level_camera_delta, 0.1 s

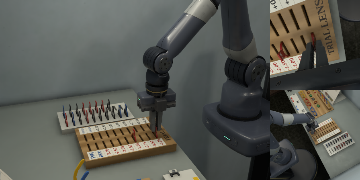R 66 547 925, 0 100 0, 95 0 32, 7. Camera 609, 0 41 91, 100 0 0

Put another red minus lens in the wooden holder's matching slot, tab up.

R499500501500500500506
